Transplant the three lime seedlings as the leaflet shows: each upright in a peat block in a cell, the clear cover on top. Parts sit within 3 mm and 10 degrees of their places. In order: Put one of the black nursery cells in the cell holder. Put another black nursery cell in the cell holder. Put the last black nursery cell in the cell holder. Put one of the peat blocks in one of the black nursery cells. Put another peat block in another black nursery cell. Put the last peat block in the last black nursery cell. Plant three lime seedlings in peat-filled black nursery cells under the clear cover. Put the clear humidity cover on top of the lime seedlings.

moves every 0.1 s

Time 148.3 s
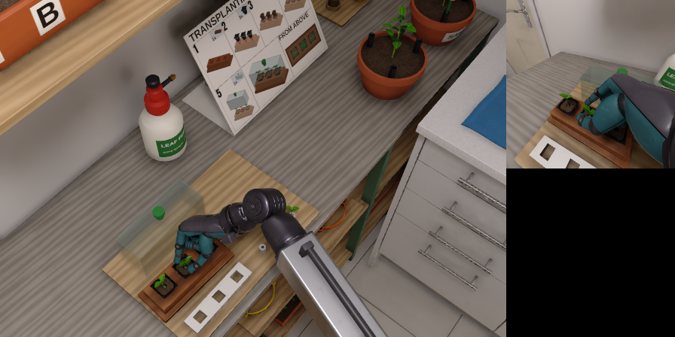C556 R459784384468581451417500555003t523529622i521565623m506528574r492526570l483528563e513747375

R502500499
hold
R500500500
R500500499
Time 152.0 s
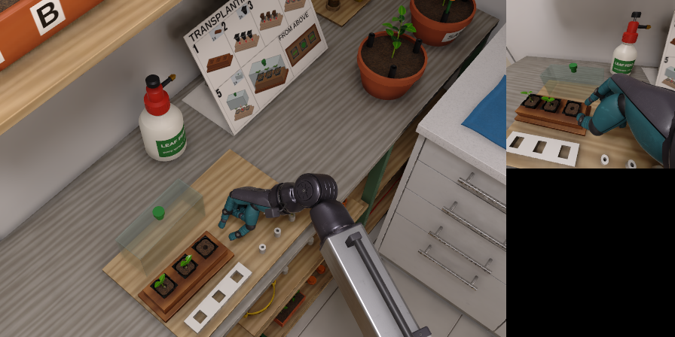C556 R484779402454581463438500578003t523529622i521565623m506528574r492526570l483528563e534743379

R542504516500520499500
R542504516501519499500
R542504517501519499500
R541504517500520500500
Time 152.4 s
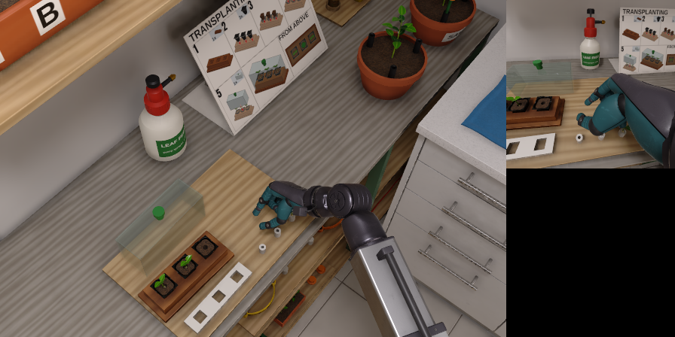C556 R502780410445581478462500593003t523529622i521565623m506528574r492526570l483528563e549745373

R541504516500520500500
R541505516500520499500
R540506516500520499500
R538510516500519499500
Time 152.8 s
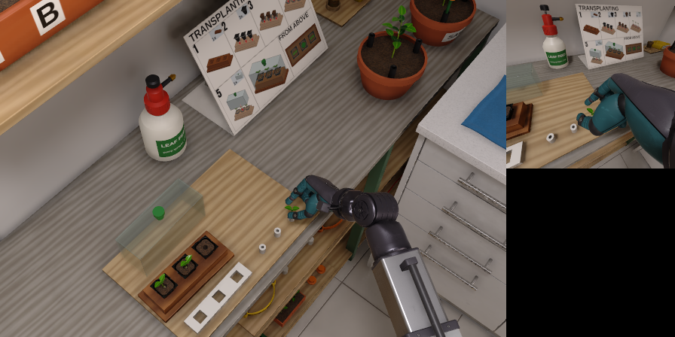C556 R520782417441581494490500600003t523529622i521565623m506528574r492526570l483528563e559746369

R533514514500517499500
R522515509500511499500
R510514504501505499500
R503509502
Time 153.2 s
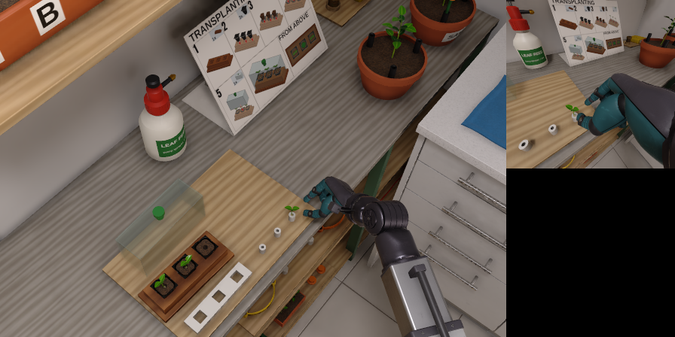C556 R528787420441581502503500600003t523529622i521565623m506528574r492526570l483528563e564751367

R500505501500501500500
hold
hold
hold
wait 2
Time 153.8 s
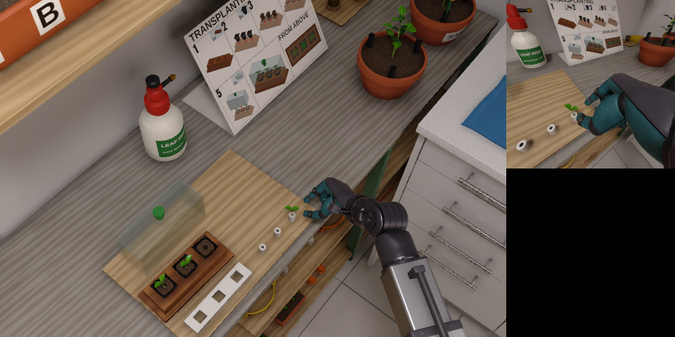C556 R528789420441581503504500600003t523529622i521565623m506528574r492526570l483528563e564752367

R493507501
R487513502
R483516502
R484515501
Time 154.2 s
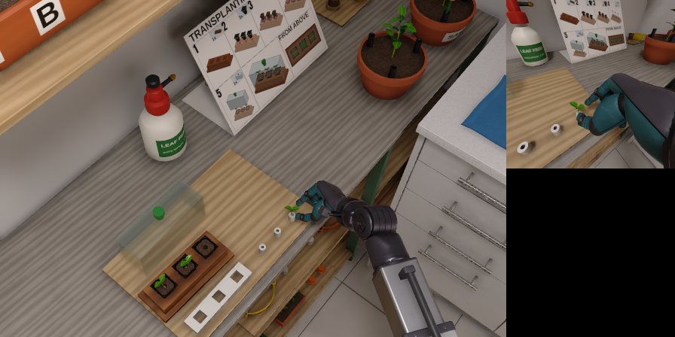C556 R523794421441581502504500600003t523529622i521565623m506528574r492526570l483528563e561756368

R488513500
R492510500
hold
R498502500
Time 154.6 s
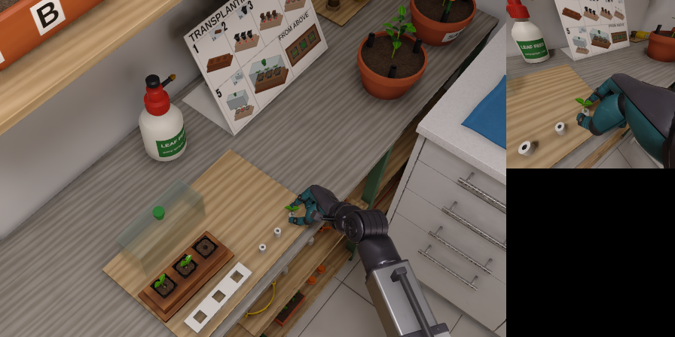C556 R520797421441581502504500600003t523529622i521565623m506528574r492526570l483528563e558759368

hold
hold
Rt499509500i500492498
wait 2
Ri500497499
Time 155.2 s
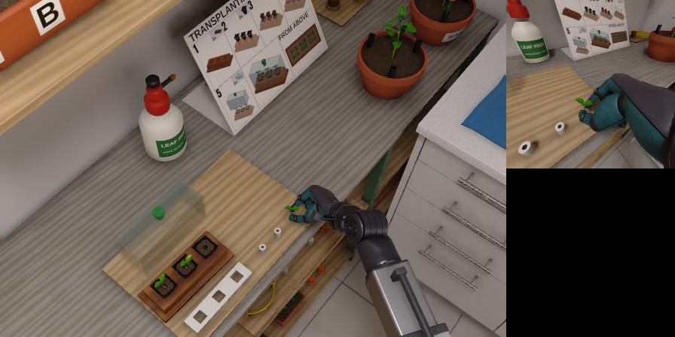C556 R520797421441581502504500600000t522537622i521557621m506528574r492526570l483528563e558759368

Ri500497500
hold
Ri500499500
Ri500502500
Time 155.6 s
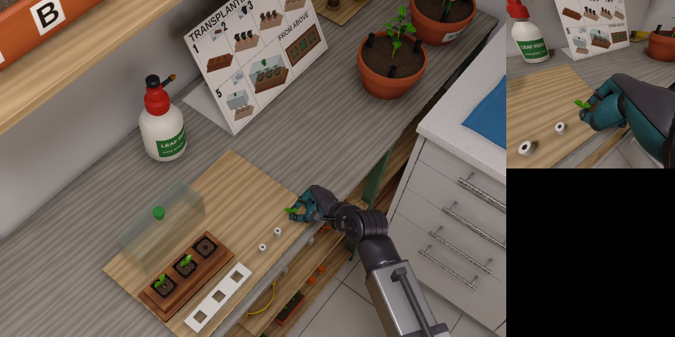C556 R520797421441581502504500600000t522538622i521555621m506528574r492526570l483528563e558759368

hold
hold
Rt500501501i500499500
hold
hold
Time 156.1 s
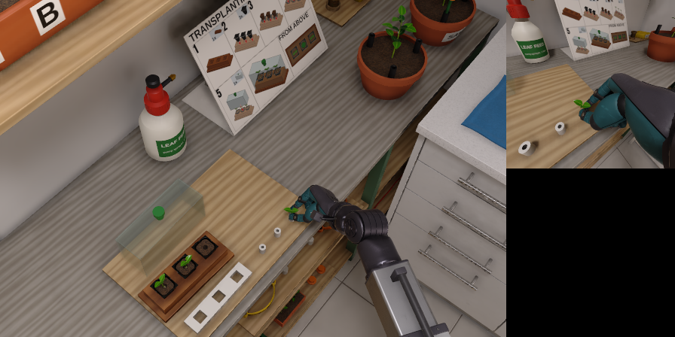C556 R520797421441581502504500600000t522538623i521556621m506528574r492526570l483528563e558759368

Rt500501500
hold
hold
hold
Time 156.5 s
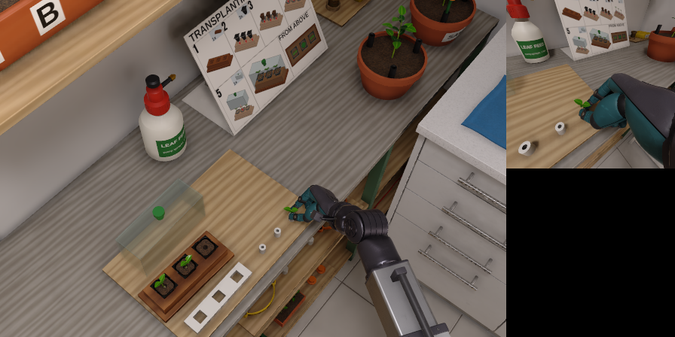C556 R520797421441581502504500600000t522539623i521555621m506528574r492526570l483528563e558759368

hold
hold
hold
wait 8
R499496500
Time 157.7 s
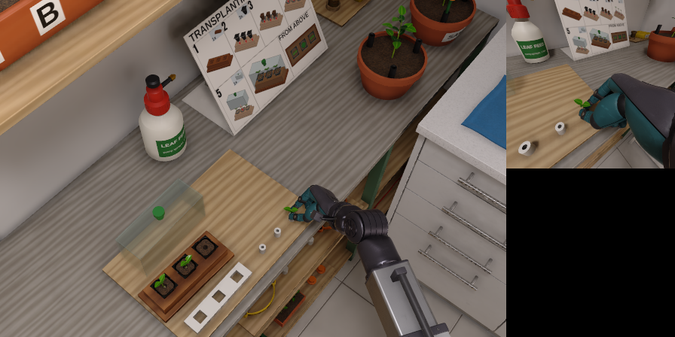C556 R520797421441581502504500600000t522539623i521555621m506528574r492526570l483528563e558759368

R499491500
R499488500
R499488501
R499490501
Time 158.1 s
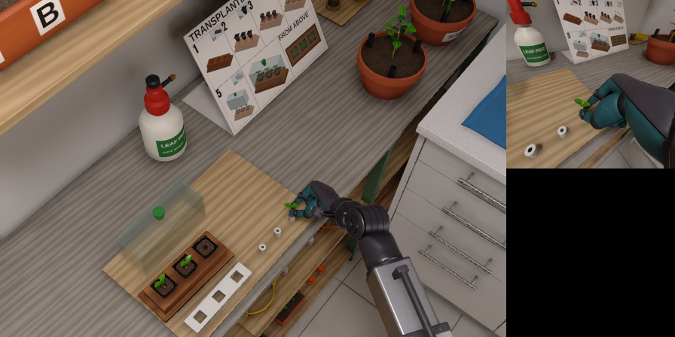C556 R520792421441581503504500600000t522539623i521555621m506528574r492526570l483528563e558756368

R500493500
R500496500
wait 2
R499500500
R498499500
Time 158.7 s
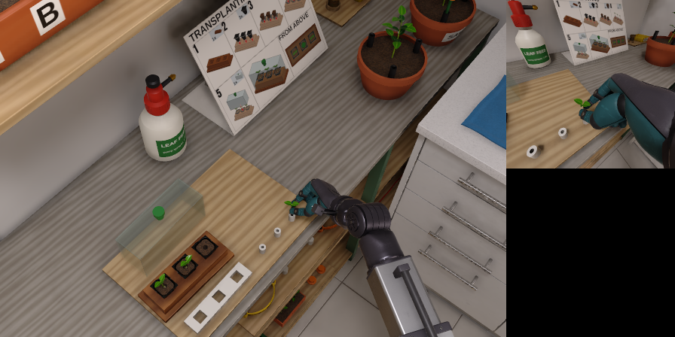C556 R520791421441581502504500600000t522539623i521555621m506528574r492526570l483528563e558754368

R493496497500496500500
R486492495499492500500
R478491492498487501500
R472492489498484501500
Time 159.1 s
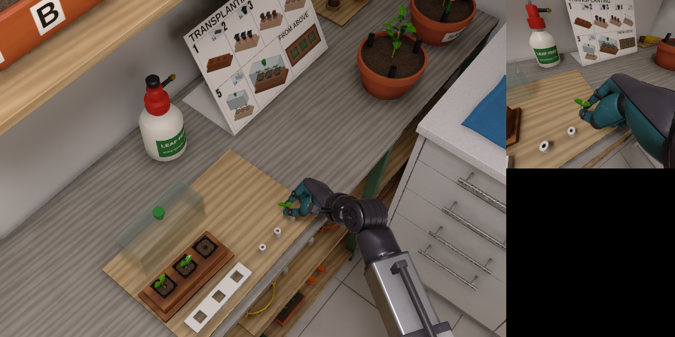C556 R516789419441581497497501600000t522539623i521555621m506528574r492526570l483528563e556751370

R469493488498482501500
R468493488497481501500
R468494488497481501500
R468494487497481501500
